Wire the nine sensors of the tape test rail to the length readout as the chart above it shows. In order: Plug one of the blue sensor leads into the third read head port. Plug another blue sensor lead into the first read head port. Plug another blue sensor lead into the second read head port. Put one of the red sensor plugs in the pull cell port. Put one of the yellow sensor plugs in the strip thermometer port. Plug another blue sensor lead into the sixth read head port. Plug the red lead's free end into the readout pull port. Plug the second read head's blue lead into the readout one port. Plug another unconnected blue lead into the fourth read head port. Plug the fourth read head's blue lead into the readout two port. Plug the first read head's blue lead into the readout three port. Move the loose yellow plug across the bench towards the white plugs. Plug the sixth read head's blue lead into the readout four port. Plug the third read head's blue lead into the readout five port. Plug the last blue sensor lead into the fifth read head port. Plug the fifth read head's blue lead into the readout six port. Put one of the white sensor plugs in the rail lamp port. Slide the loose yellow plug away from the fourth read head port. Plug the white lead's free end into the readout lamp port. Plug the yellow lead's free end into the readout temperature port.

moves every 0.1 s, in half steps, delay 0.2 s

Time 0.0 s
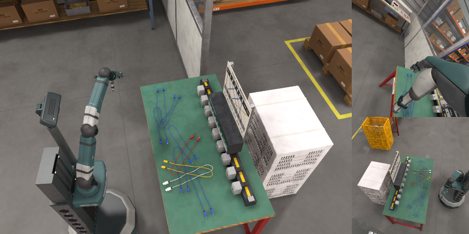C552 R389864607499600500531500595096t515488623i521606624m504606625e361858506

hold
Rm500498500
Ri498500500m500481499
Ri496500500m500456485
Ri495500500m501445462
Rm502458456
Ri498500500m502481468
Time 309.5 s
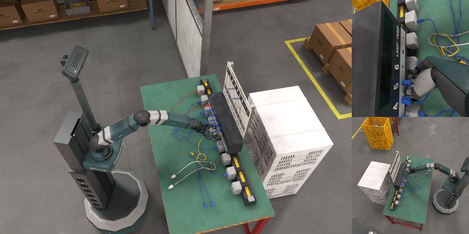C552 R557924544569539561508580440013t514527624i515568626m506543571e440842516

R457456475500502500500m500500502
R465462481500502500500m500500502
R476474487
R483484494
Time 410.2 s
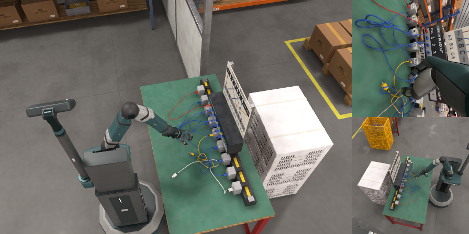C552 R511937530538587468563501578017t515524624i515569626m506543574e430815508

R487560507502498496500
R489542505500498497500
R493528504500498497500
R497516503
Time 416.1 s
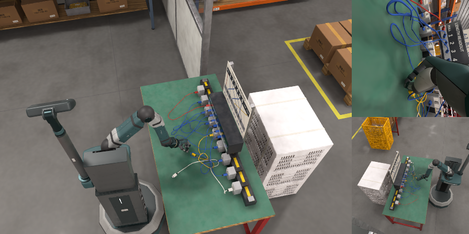C552 R507961531542585470561497579000t514540623i517552626m507544568e448830515

R457504510500494503500
R457504508
R457504505500496500500
R462504503500496500500
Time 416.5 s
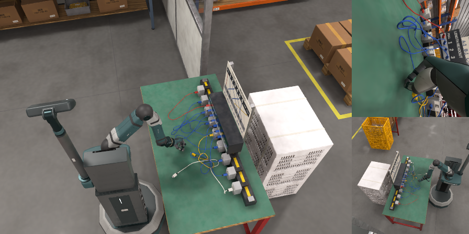C552 R499961533543586472558497581000t514540623i517552626m506544568e446828516

R469504502499496501500i500497499
R477504502
R486504503t501503500
R490502501
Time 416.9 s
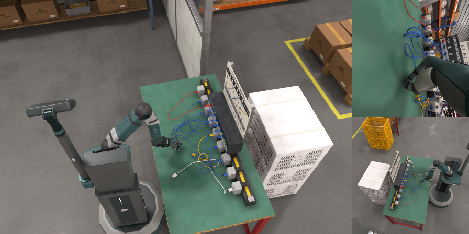C552 R492961533544585473556497583000t514540623i517552626m506544568e444828517

Ri501497499
hold
hold
Rt501502499
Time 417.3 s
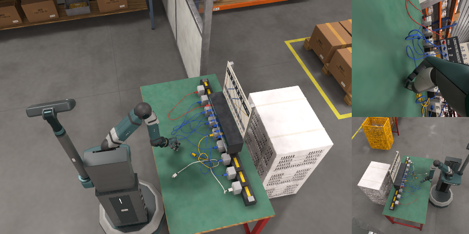C552 R491961533544586473556497583000t514540624i517552626m506544568e444828517

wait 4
Rt501498500i500502500m500500502
Rt501491501i499510501m500500505
Rt501488500i498514500m500500506
Ri498514500
R499504501500500500500t500494500i498512500
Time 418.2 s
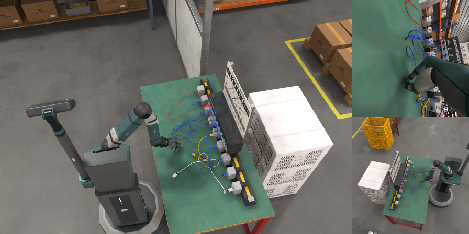C552 R491961533544586473556497583002t515533624i517557625m507544572e444827517

Ri499508500
R500502500i499505500
Rt502501501i500501500
Rt502505499i501494499m500500499
